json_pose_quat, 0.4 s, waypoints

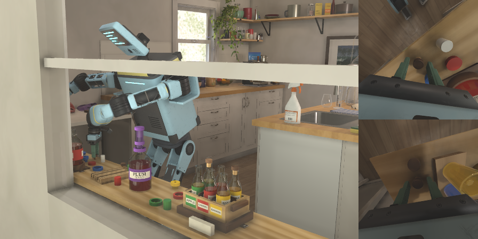R 361 -699 30, 1 0 -100, 1 100 0, 44. L 324 -157 31, 1 0 -100, 78 63 0, 44. Base. Camera 1443 1627 599, -70 -69 -18, -71 71 0
{"right": {"position": [0.361, -0.699, 0.030], "rotation": [0.003, 0.006, 1.000, 0.000], "gripper": 0.044}, "left": {"position": [0.324, -0.157, 0.031], "rotation": [0.003, 0.430, 0.903, 0.001], "gripper": 0.044}, "base": [0.000, 0.000, 0.000]}

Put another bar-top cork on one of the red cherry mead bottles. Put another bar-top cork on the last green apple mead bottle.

{"right": {"gripper": 0.019}, "left": {"rotation": [0.003, 0.427, 0.904, 0.001], "gripper": 0.019}}
